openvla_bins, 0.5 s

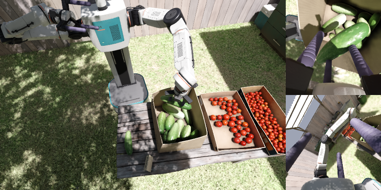R -242 -338 646, 97 19 -14, -24 85 -47, 116. L 203 29 838, 8 41 91, 58 72 -38, 71. Camera 998, -9 -55 -83

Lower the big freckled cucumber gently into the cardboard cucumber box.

128 128 128 128 128 128 255 142 144 145 136 132 132 148
